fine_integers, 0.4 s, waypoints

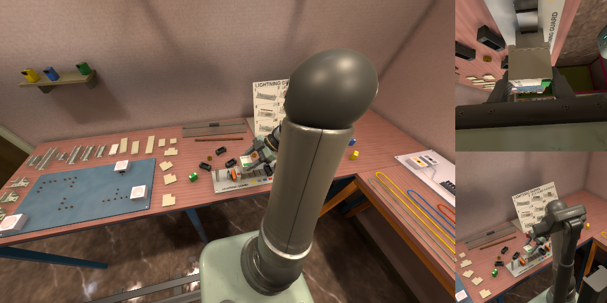R 375 -20 119, 0 70 -71, -100 0 0, 55. Base. Head -12 49. Camera 9 134 631, 65 -13 -75, -20 -98 0
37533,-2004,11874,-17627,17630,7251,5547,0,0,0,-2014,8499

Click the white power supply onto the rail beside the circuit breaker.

37469,-1807,6980,-17714,17563,7286,4541,-4,0,-1,-2003,8500
